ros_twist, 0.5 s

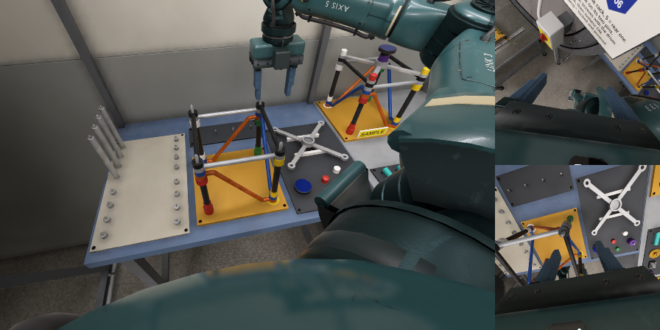R 431 -446 250, 0 0 -100, -50 -87 0, 66. L 107 322 524, 54 -2 -84, 9 -99 8, 110. Base. Head -42 48. Camera 88 -53 555, 50 -45 -74, -67 -74 0

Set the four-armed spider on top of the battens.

right_twist: {linear: {x: -0.065, y: -0.227, z: -0.123}, angular: {x: 0.01, y: -0.01, z: 0.00}}
right_gripper: {position: 0.066}
left_twist: {linear: {x: 0.000, y: 0.000, z: 0.000}, angular: {x: 0.00, y: 0.00, z: 0.00}}
left_gripper: {position: 0.110}
cmd_vel: {linear: {x: 0.000, y: 0.000}, angular: {z: 0.000}}
head: {pan: 0.00, tilt: 0.00}
